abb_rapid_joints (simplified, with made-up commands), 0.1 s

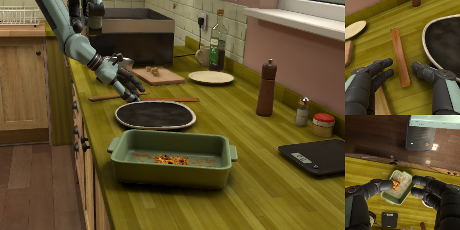R joints 4 0 15 101 -51 100 -107, 450 -284 334, 0 0 -100, 0 100 0, 40, tips 0 -32 158, 15 30 160, -15 30 160. L joints 8 39 1 116 8 -29 55, 732 234 26, 76 -14 -64, -33 -93 -19, 46, tips 0 35 176, 15 -33 178, -15 -34 178. Torso joints 541. Camera 266 -1147 471, 38 86 -33, 92 -39 4
T_ROB_R: MoveAbsJ [4.4,0.5,15.1,100.6,-50.8,100.2,-107.0], v10, fine, tool0;
T_ROB_R: g_MoveTo 39.9;
T_ROB_R: Set_thumb [0.0,-32.0,158.0];
T_ROB_R: Set_index [15.2,30.4,159.7];
T_ROB_R: Set_middle [-15.2,30.4,159.7];
T_ROB_L: MoveAbsJ [8.0,38.7,1.4,116.5,8.4,-28.6,55.1], v10, fine, tool0;
T_ROB_L: g_MoveTo 45.5;
T_ROB_L: Set_thumb [0.0,34.5,176.4];
T_ROB_L: Set_index [15.2,-33.3,178.0];
T_ROB_L: Set_middle [-15.2,-33.7,177.9];
Set_torso [541.1];

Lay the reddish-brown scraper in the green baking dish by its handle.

T_ROB_R: MoveAbsJ [4.4,0.6,15.1,100.5,-50.8,100.2,-107.0], v10, fine, tool0;
T_ROB_R: g_MoveTo 40.2;
T_ROB_R: Set_thumb [0.0,-32.2,158.6];
T_ROB_R: Set_index [15.2,30.7,159.7];
T_ROB_R: Set_middle [-15.2,30.7,159.7];
T_ROB_L: MoveAbsJ [7.9,39.2,1.3,116.1,8.6,-28.7,55.1], v20, fine, tool0;
T_ROB_L: g_MoveTo 46.4;
T_ROB_L: Set_thumb [0.0,35.0,176.7];
T_ROB_L: Set_index [15.2,-34.0,178.0];
T_ROB_L: Set_middle [-15.2,-33.0,177.8];
